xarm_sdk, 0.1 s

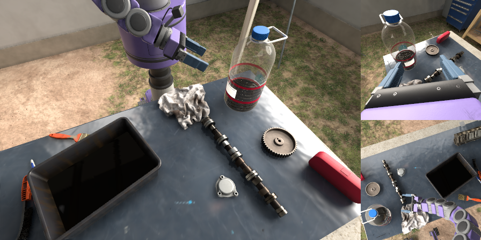R 505 36 304, 42 76 -50, 91 -39 17, 94. Base. Camera 979 -208 693, -56 19 -80, 37 93 -4
arm.set_servo_cartesian([505.1, 36.4, 304.4, 160.9, -58.0, 83.3])
arm.set_gripper_position(850)
base.move(0.0, 0.0, 0.0)

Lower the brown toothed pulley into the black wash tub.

arm.set_servo_cartesian([504.5, 34.5, 304.8, 160.8, -58.1, 83.4])
base.move(-0.1, 19.6, 0.0)
